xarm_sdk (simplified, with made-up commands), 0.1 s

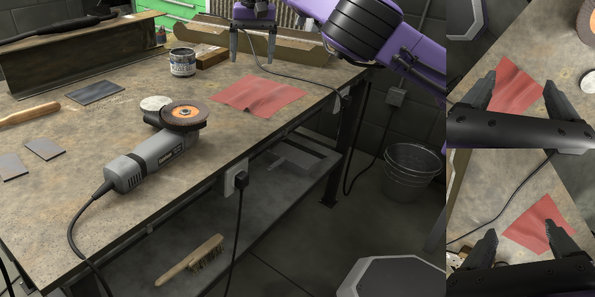R 616 -65 1047, 7 18 -98, -85 52 4, 79. L 577 265 1043, -1 0 -100, 81 58 -1, 79. Camera 79 936 1350, 54 -61 -58, -75 -67 1
right.set_servo_cartesian([615.9, -65.2, 1047.0, 177.9, 10.6, -121.7])
right.set_gripper_position(714)
left.set_servo_cartesian([577.4, 265.1, 1042.9, -179.5, 0.0, 125.6])
left.set_gripper_position(714)

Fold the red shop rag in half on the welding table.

right.set_servo_cartesian([633.0, -35.2, 1030.6, 180.4, 15.0, -97.1])
right.set_gripper_position(678)
left.set_servo_cartesian([615.6, 236.2, 1030.6, -179.7, 0.5, 103.1])
left.set_gripper_position(678)
